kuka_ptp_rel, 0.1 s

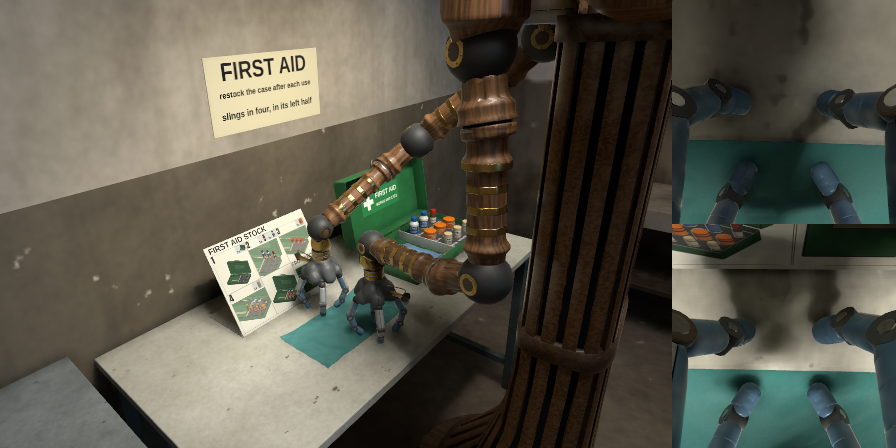R joints -3 50 -100 49 59 -58 -154, 616 111 821, 5 -1 -100, -77 -64 -3, 75, tips 0 -47 179, 47 0 179, 0 47 179, -47 0 179. L joints -31 -14 8 99 3 -87 -27, 387 130 821, -5 1 -100, -65 76 4, 84, tips 0 52 179, 52 0 179, 0 -52 179, -52 0 179. Torso joints 650. Base. Camera -231 1122 1678, 56 -73 -40, -81 -59 -5

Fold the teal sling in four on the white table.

R: PTP_REL {A1 -0.20, A2 -0.08, A3 0.11, A4 -0.39, A5 0.09, A6 0.15, A7 -0.20}
R: GRIP(74.9)
L: PTP_REL {A1 0.00, A2 0.09, A3 -0.01, A4 -0.25, A5 -0.01, A6 0.15, A7 -0.01}
L: GRIP(84.3)
